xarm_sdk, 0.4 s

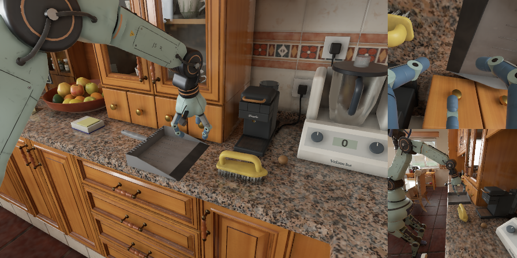R 594 -88 1038, 28 6 -96, 27 95 14, 72, tips 0 -44 147, 38 22 146, -38 22 147. Camera -37 -436 1418, 77 43 -46, 47 -88 -4
arm.set_servo_cartesian([594.5, -87.8, 1037.7, 171.7, 14.3, 161.8])
arm.set_gripper_position(430)
arm.move_thumb(0.0, -43.5, 146.6)
arm.move_index(38.1, 21.9, 146.3)
arm.move_middle(-38.4, 22.2, 146.6)

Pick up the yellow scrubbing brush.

arm.set_servo_cartesian([587.6, -131.2, 1038.7, 163.2, 12.7, 144.9])
arm.set_gripper_position(431)
arm.move_thumb(0.0, -43.7, 146.7)
arm.move_index(38.6, 22.6, 146.5)
arm.move_middle(-38.9, 22.4, 146.4)
